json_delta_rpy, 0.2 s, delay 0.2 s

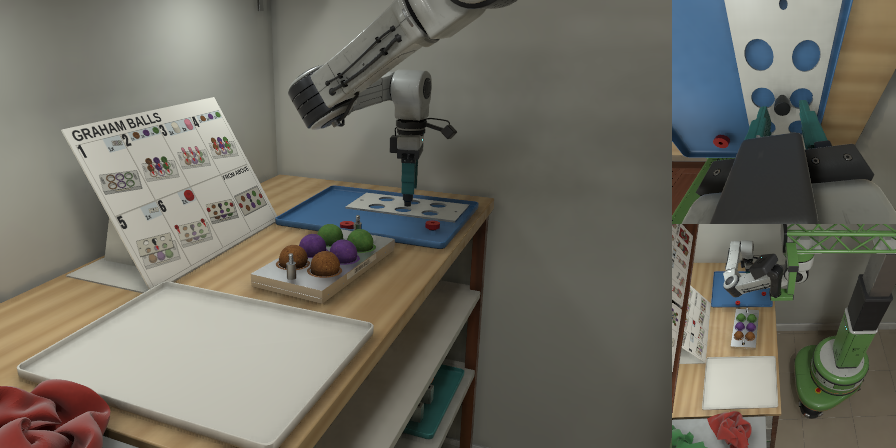R 563 -408 56, 0 0 -100, 19 -98 0, 43. Base. Camera 128 958 448, 39 -86 -32, -91 -41 -1

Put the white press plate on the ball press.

{"arm": {"position": {"x": 0.1, "y": 0.1, "z": -5.1}, "grip": 0.03}}
